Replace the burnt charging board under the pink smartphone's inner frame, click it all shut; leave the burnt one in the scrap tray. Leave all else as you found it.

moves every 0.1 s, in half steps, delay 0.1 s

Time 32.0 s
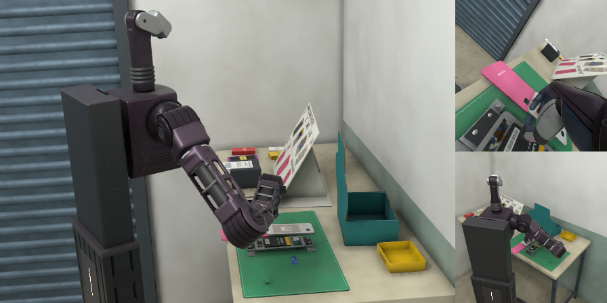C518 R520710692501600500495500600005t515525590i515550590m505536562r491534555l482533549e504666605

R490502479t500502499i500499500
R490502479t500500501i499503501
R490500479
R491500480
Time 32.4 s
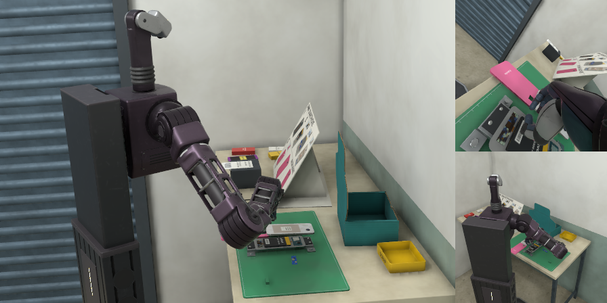C518 R518710687501600500495500600004t515527590i515551591m505537562r492534556l482533550e502663601

R492502482499500501500
R492506482
R494510486
R494514492
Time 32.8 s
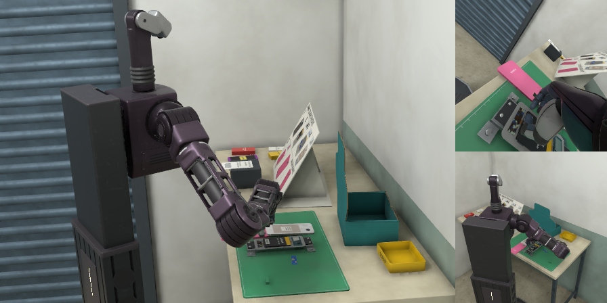C518 R517711683500600499495501600005t515527590i515552591m505537562r492534556l482533550e501661597

R497514497
R499514499
hold
R499504501
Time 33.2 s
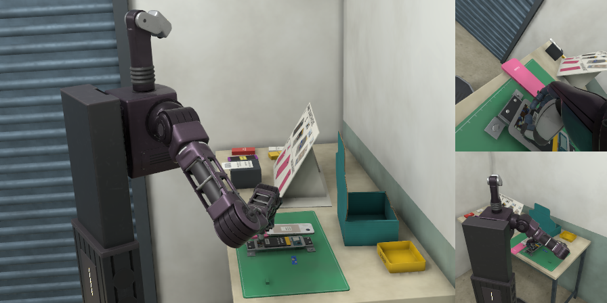C518 R517714682500600499495501600005t515527590i515552591m505537562r492534556l482533550e500661597

hold
hold
R500508503
R500516503
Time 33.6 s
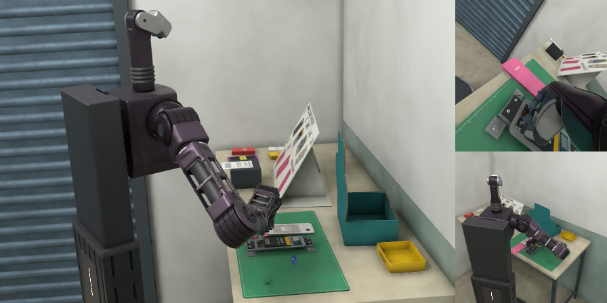C518 R517715682500600499495501600005t515527590i515552591m505537562r492534556l482533550e500662597

R499516501
R499514501
hold
hold
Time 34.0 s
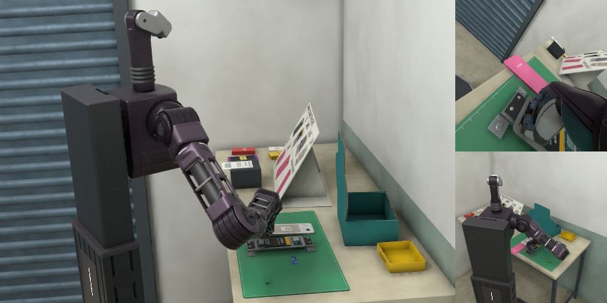C518 R517717682500600500495500600005t515527590i515552591m505537562r492534556l482533550e499663598

Rt500505500i500496501
hold
Rt500505500
Rt500499500i501495500
hold
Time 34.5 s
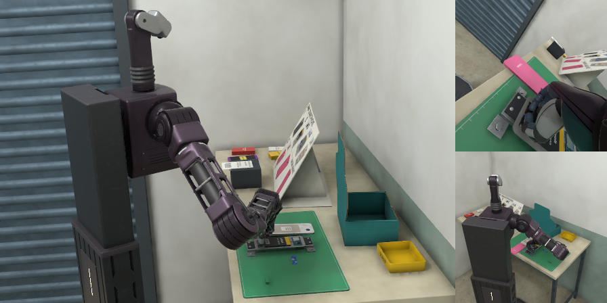C518 R517717682500600500495500600000t515530591i515548591m505537562r492534556l482533550e499662598

Rt500500499i500499499
Rt500504498i500499499m500500499r500500499l501500499
Ri500498498m500500497r500500497l501500498
hold
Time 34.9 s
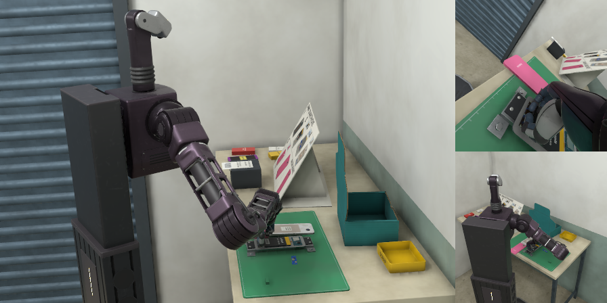C518 R517717682500600499495501600000t514529590i516547591m505537561r492534555l482533549e499662598

R499494501m500500497l500500498
R499486501m500500497r500500498l500500498
R499476501r500500498
R500472503m500500497r500500498l500500498
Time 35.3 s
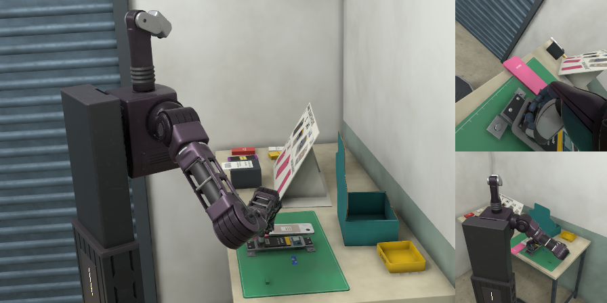C518 R516714682500600499495501600000t514529590i516547591m506537557r492534552l482533547e500661597

R500480503
hold
R499498501r500501499l500501499
hold
R500496500
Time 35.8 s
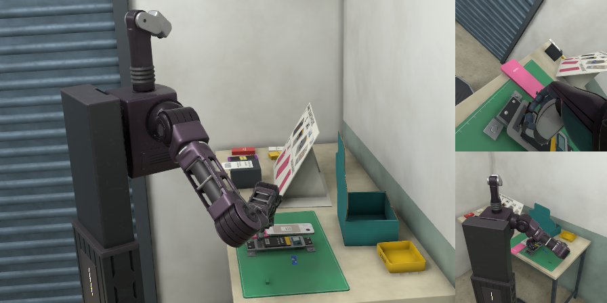C518 R516712682500600499495501600000t514530590i516547591m506537555r492534550l482534545e501661597

R506484497501502501500
R517472488501506501500r500501499
R543478469500516500500
R572490450500526500500
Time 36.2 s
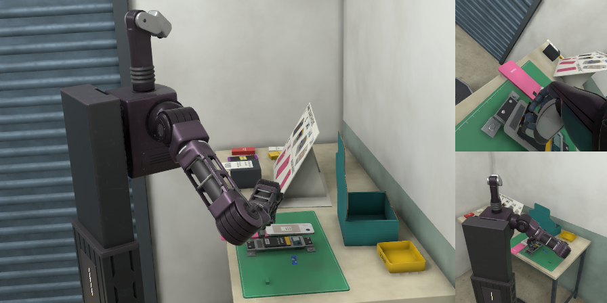C518 R519708680500600500498500600000t514530590i516547591m506537555r492535550l482534545e502656594

R592498436500532500500
R602500428500536500500
R606500427499536499500e504462479
R606500427499536499500
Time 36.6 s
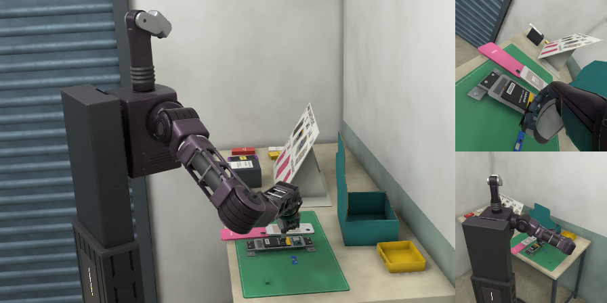C518 R539707666499600500522500598000t514530590i516547591m506537555r492535549l482534545e504646588

R603498427499538499500
R604500428499538499500
R609500432499538499500
R613500442499540499500
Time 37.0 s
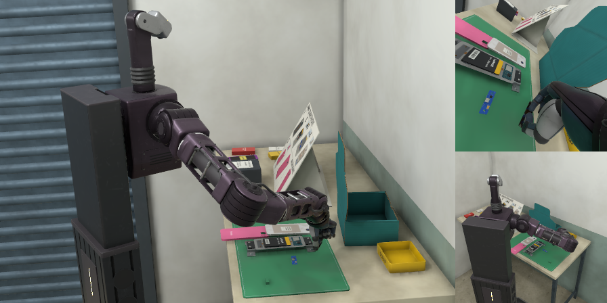C518 R562707650499600500547500588000t514530590i516547591m506537555r492535549l482534545e506644588

R619500462499544499500
R624500483499548499500
R625500505499550499500
R625500522499550499500
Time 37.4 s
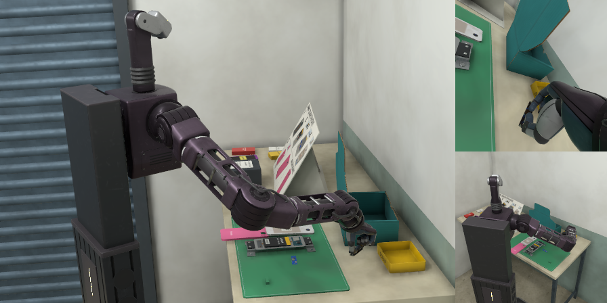C518 R588707643499600501573500568000t514530590i516547591m506537555r492535549l482534545e515652601

R615500533499546499500
R600502534497538497500
R564512525497526497500
R532522516497514497500
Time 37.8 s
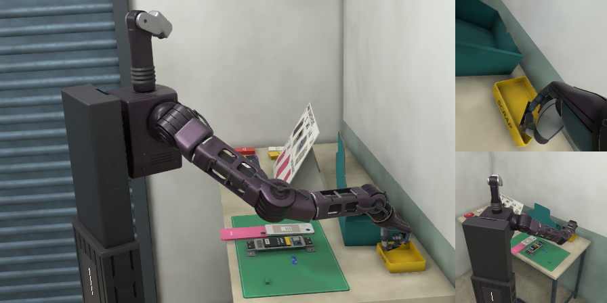C518 R610708648499600501590501543000t514530590i516547591m506537555r492535549l482534545e527654622

R510518507
hold
Ri500497499
Rt500502499i500498499
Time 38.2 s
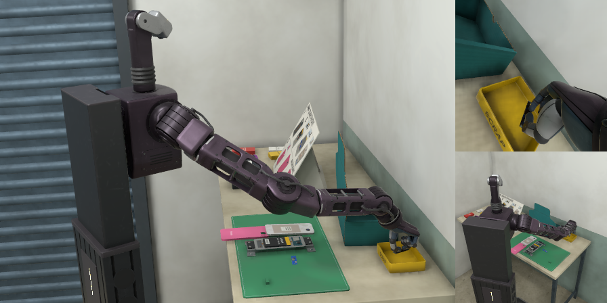C518 R613712649500600500592500539000t514530590i516547591m506537555r492535549l482534545e528654626

Rm500500501r500500501l500500501
hold
hold
R497496500
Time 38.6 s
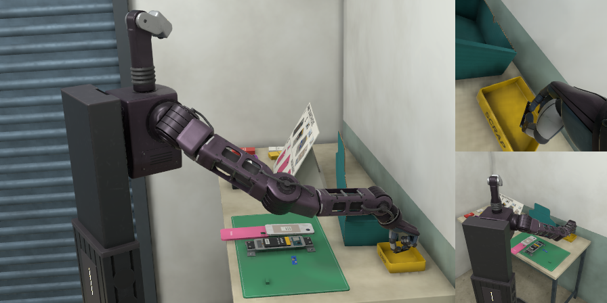C518 R613712649500600500592500539000t514530590i516547591m506537556r492535550l482534546e528654626

hold
hold
hold
R496510502
R496524502
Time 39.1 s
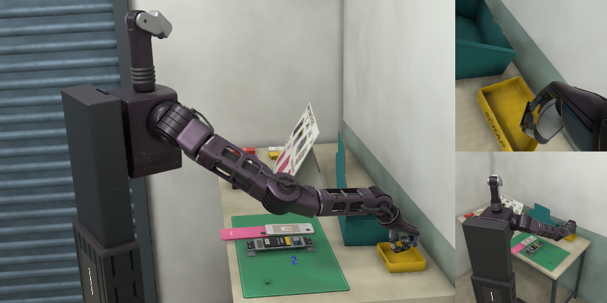C518 R613712649500600500592500539000t514530590i516547591m506537556r492535550l482534546e528654626

R496534502
R499534501
R499528501
R497520500
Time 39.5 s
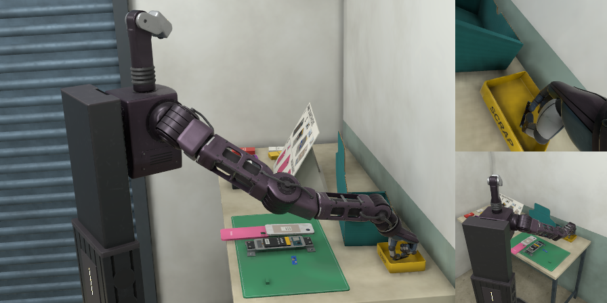C518 R613719649500600500592500539000t514530590i516547591m506537556r492535550l482534546e529655631

hold
hold
R496500502
hold
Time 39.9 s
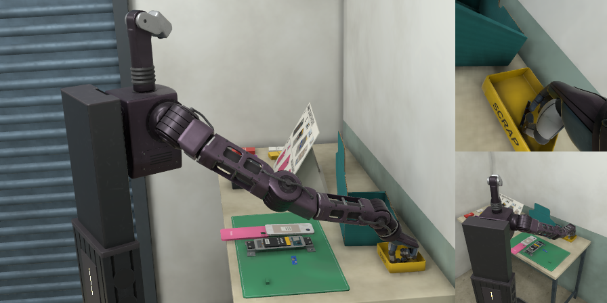C518 R613721649500600500592500539000t514530590i516547591m506537556r492535550l482534546e529655632

hold
Ri500498500m500500501
Rt500501500i500499500
Rt500499500i500501500m500500499
R499500501t500496500i500503500m500500499
Ri500504500
Rt500498500
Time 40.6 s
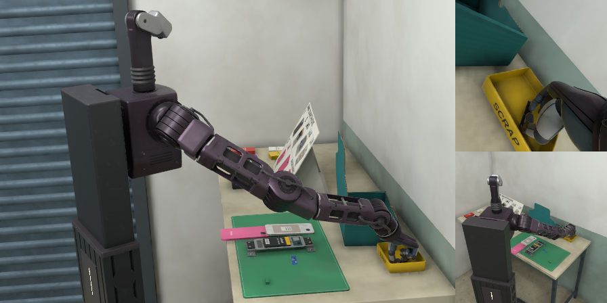C518 R613721649500600500592500539001t514528590i516547590m506537556r492535550l482534546e529655632

hold
Ri499502501
hold
hold
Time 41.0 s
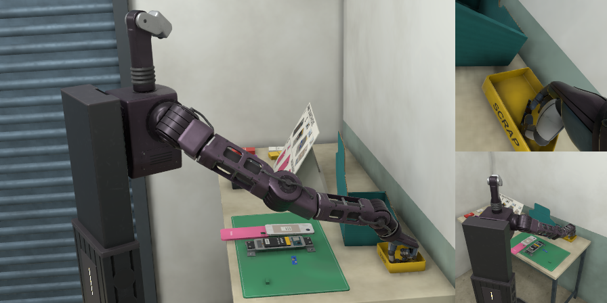C518 R613721649500600500592500539004t514527590i515550591m506537556r492535550l482534546e529655632

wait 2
R497480500
R497460500
R491442497500498500500i500501500m500500502r500500502l500500501
R477438495500492500500m500500504r500498503l501499502
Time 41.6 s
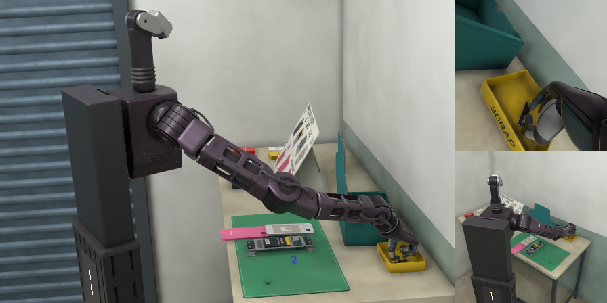C518 R613716649500600500592500539004t514527590i515551591m506537556r492535550l482534546e528655626

R442454486500474500500i500501500m500500505r500499504l500499503
R405478475501456501500m500500504r500499503l501499502
R380490472501446501500m500500503l500499502
R374494476501444501500r500500501l500500501
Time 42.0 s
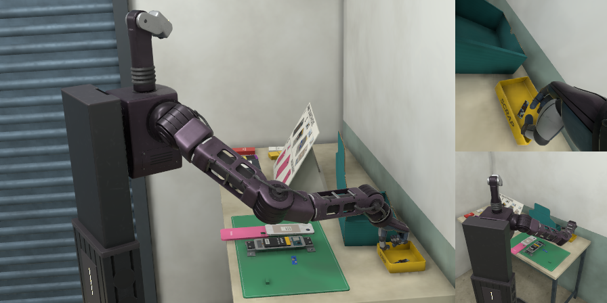C518 R599708645500600499581500559005t514527590i515552591m506536561r492534554l482533548e517654605

R372498492501442501500r500500501l500500501e443460412
R373500509501442501500
R378502527500444503500
R382502542500448503500
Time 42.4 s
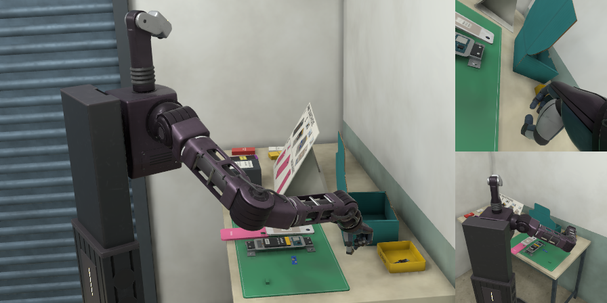C518 R572707644501600499551500586005t514527590i515552591m506536562r492534555l482533550e507646590

R387504555501450501500
R393504561501452501500
R405508556501456501500
R416516550500462503500
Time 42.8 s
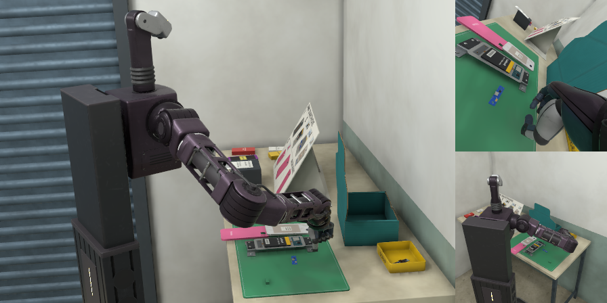C518 R549708655501600499517501598005t514527590i515552591m506536562r492534555l482533550e504644587

R448528534500476503500
R476534519501490501500
R492524506
hold
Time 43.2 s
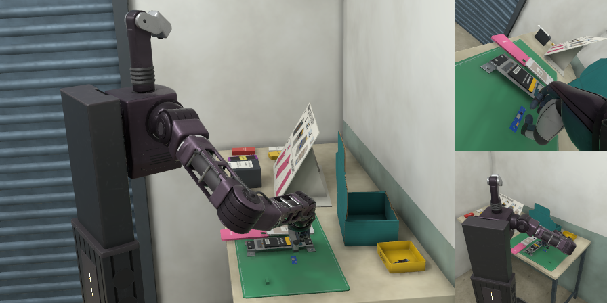C518 R540714661500600500503500600005t514527590i515552591m506536562r492534555l482533550e502649589

hold
R500500503500498500500
hold
R499500501500500500500
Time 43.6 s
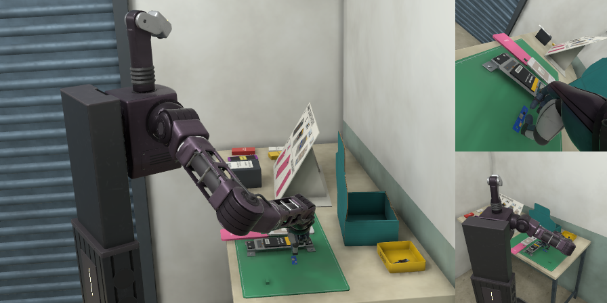C518 R540714661500600500502500600005t514527590i515552591m506536562r492534555l482533550e502649589

R499498501
hold
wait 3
R501502501
hold
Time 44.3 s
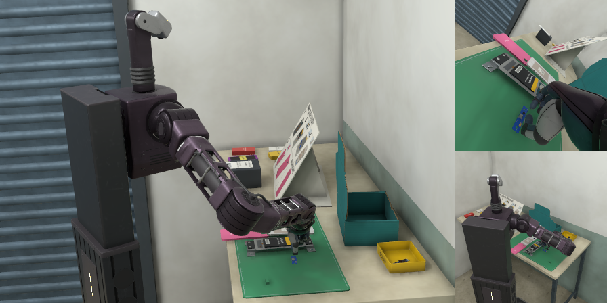C518 R540714661500600500502500600005t514527590i515552591m506536562r492534555l482533550e502649589

hold
hold
R499508501
R499518501
R500522503
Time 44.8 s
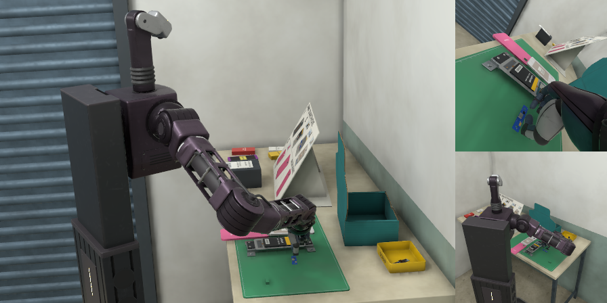C518 R540716661500600500502500600005t514527590i515552591m506536562r492534555l482533550e502651590

R500522503
R500520503
R499516501
hold
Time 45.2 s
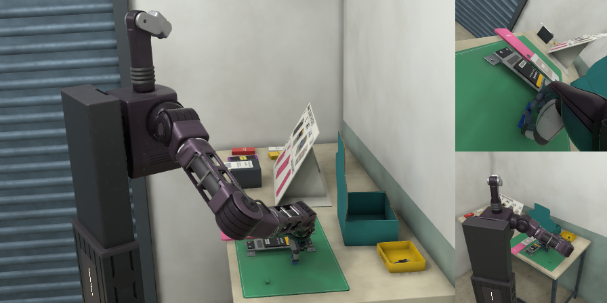C518 R540720661500600500502500600005t514527590i515552591m506536562r492534555l482533550e501654591

R499502501
Rt500504501i500496501
hold
Ri500496501
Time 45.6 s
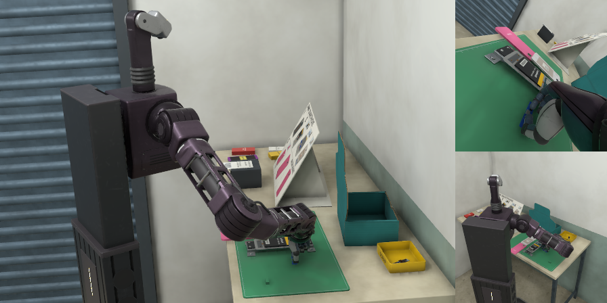C518 R540721661500600500502500600002t514529591i515550592m506536562r492534555l482533550e501654591

Rt501498500i501495500
Ri501495500
Ri501495500
Rt500502499i500500499
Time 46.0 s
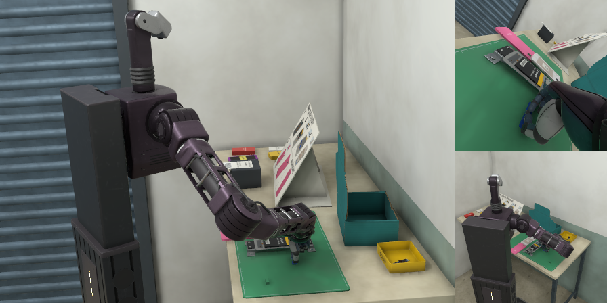C518 R540721661500600500502500600001t515527591i516544592m506536562r492534555l482533550e501654591

Rt500506498i500499499m500500498r500500499l500500499
Rm500500497r500500497l501500498
R500494503i500497499
R500488503m500500497l501500498
R500482503m500500497r500500498l500500498
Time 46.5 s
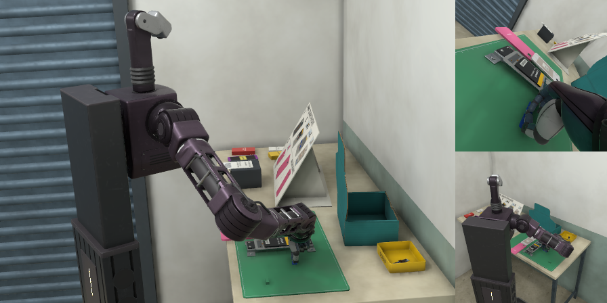C518 R540720661500600500502500600000t515529590i516546592m506536559r492534553l483533548e502653591

R499480501i501496498r500500498
R499486501
R499494501m500500498r500501498l500501499
hold
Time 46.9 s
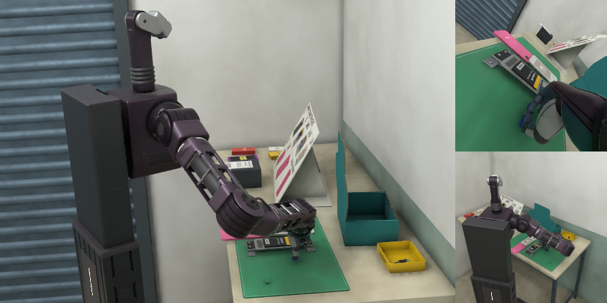C518 R540717661500600500502500600000t515529591i516546592m506536557r492534551l482533546e502651590

hold
R494482506
R488466513500498500500
R467470532500494500500
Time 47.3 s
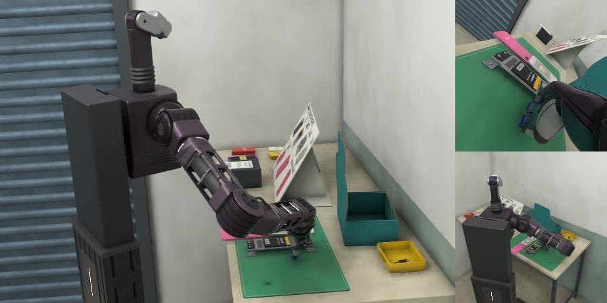C518 R539715662500600500502500600000t515529591i516546592m506537555r492535550l482534545e503649589

R442484552500492500500
R429492565500490500500
R428496567500488500500
R431500564500488500500
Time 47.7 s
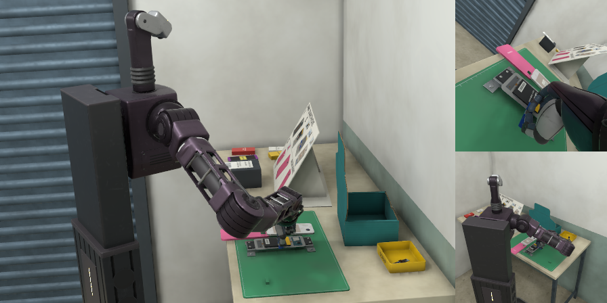C518 R527711672500600500496500600000t515529591i516546592m506537555r492535550l482534545e502655593

R438504557500490500500
R458516538501494501500
R482524519
R494520506500498500500
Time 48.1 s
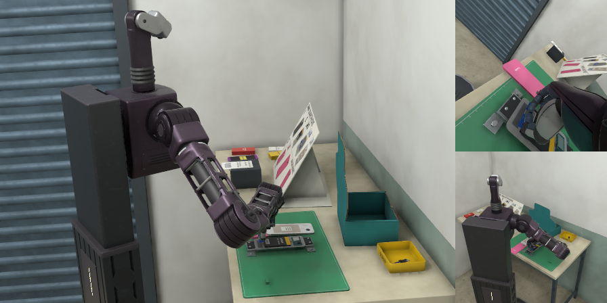C518 R517714682500600500490500599000t515529591i516546592m506537555r492535550l482534545e499663598

hold
hold
hold
R500500500500500503500
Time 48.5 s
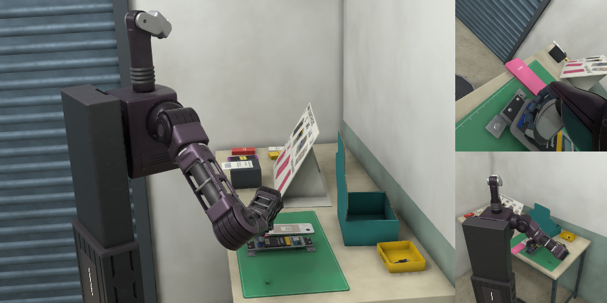C518 R516715682500600500489500599000t515529591i516546592m506537555r492535550l482534545e499663598

R500500500500500506500
R500500503500500506500
R500500503500500506500
R500500503500498506500
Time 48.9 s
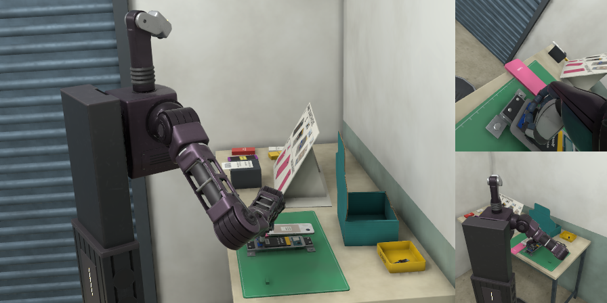C518 R516715682496600500489499599000t515529591i516546592m506537555r492535550l482534545e500663598

R501500501500498506500
R501500501500500506500
R499500501500500506500
R499500501502500507500
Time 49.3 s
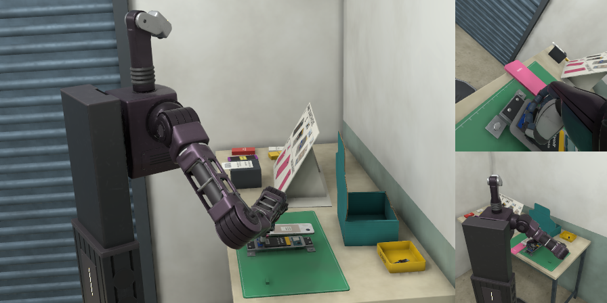C518 R516716682492600500488499599000t515529591i516546592m506537555r492535550l482534545e501663599

R500500503500500506500
R501502501
R499506501
R499506501
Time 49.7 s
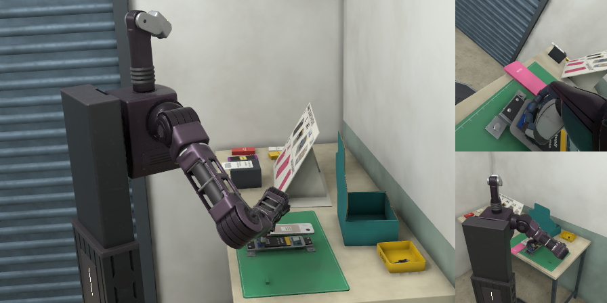C518 R516716682489599501488498599000t515529591i516546592m506537555r492535550l482534545e501663599

R499506501
hold
hold
hold
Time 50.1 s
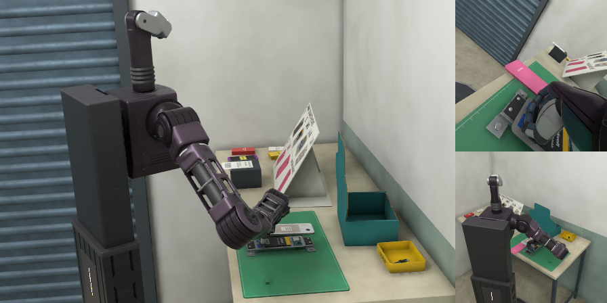C518 R516717682489599501488498599000t515529591i516546592m506537555r492535550l482534545e501663599

Rt500502499i500498498
Rt501500500i500499500
Rt500498500i500502500
Rt500495500i500505500
Ri500506500
Rt500499500i499505500m500500503r500500502l500500501
Rm500500505l500499503
Rm500500505
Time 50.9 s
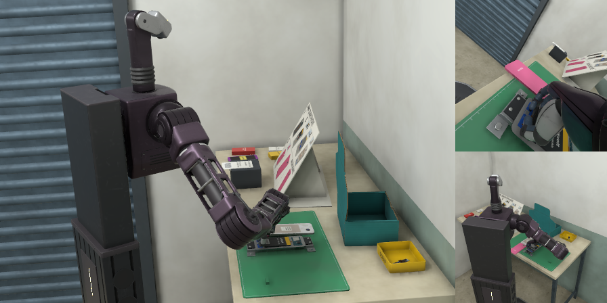C518 R516717682489599501488498599006t515525591i515552592m506536556r492535551l482534546e501663599

R499492501m499500504r499500502l500499503
R499478501
R501464501m500500502r500500502
R499458501r500500502l500500501
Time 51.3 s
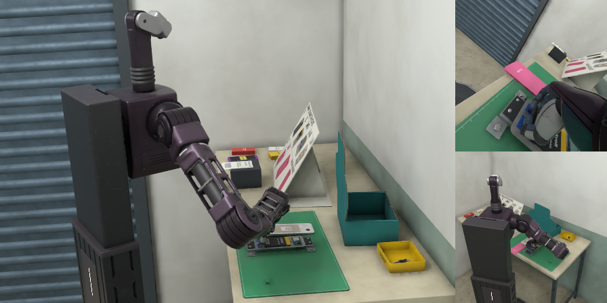C518 R516714682489599501488498599005t515526591i515552592m505536561r491535553l482533549e502662598

R499466501
hold
Rr500499501
hold
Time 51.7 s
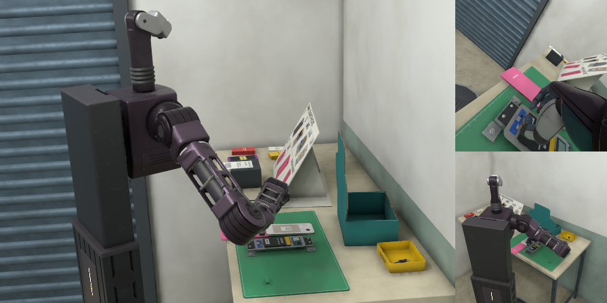C518 R516708682489599501488498599005t515526591i515552592m506536562r492534555l482533550e503660598

hold
Rt500500501i500501502m500500501
Rt500495507i499509509m499501510
Rt500481513i500522513m498509527
Rt500472513i504531511m499533540
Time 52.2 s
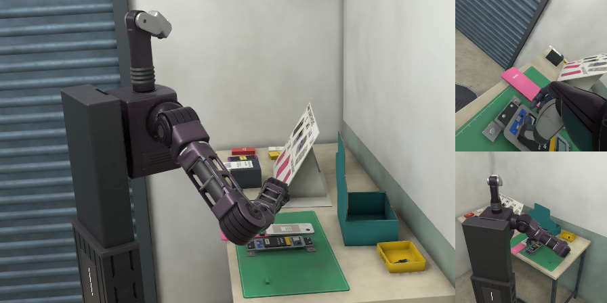C518 R516709682489599501488498599016t515521597i514562601m505537573r492534555l482533550e503660598

Rt499472507i504527504m500551533
Rt498480501i505515499m501540517
Rt498489498i503506498m502525502
Rm501510499
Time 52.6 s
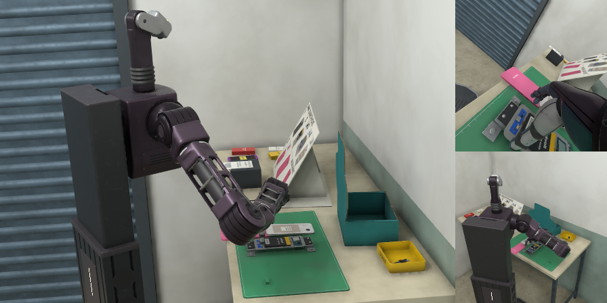C518 R516709682489599501488498599080t513492604i519588605m505584606r492534555l482533550e503660598

hold
hold
R507500515
R518500531
